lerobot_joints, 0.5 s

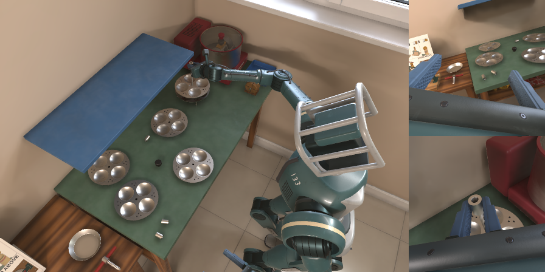R joints 69 62 -65 77 20 -58 -111, 649 -567 207, 71 -58 -40, -64 -77 -2, 19. L joints -27 16 64 144 102 -65 118, 312 346 244, 90 -43 -7, -41 -80 -44, 110. Torso joints 326. Base. Camera 286 592 1242, 15 -58 -80, -97 -25 0
{"right_j1.pos": 69.1, "right_j2.pos": 61.6, "right_j3.pos": -64.7, "right_j4.pos": 77.0, "right_j5.pos": 20.2, "right_j6.pos": -58.3, "right_j7.pos": -110.5, "right_grip.pos": 17, "left_j1.pos": -26.8, "left_j2.pos": 16.4, "left_j3.pos": 63.5, "left_j4.pos": 143.8, "left_j5.pos": 102.3, "left_j6.pos": -65.3, "left_j7.pos": 118.3, "left_grip.pos": 100, "t1.pos": 326.4, "forward.pos": 0.0, "left.pos": 0.0, "turn_left.pos": 0.0}

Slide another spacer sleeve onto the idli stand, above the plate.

{"right_j1.pos": 62.1, "right_j2.pos": 59.2, "right_j3.pos": -69.2, "right_j4.pos": 72.4, "right_j5.pos": 11.4, "right_j6.pos": -51.5, "right_j7.pos": -98.4, "right_grip.pos": 12, "left_j1.pos": -26.8, "left_j2.pos": 16.3, "left_j3.pos": 63.5, "left_j4.pos": 143.8, "left_j5.pos": 102.2, "left_j6.pos": -65.3, "left_j7.pos": 118.2, "left_grip.pos": 100, "t1.pos": 326.8, "forward.pos": -0.2, "left.pos": -0.1, "turn_left.pos": 0.0}
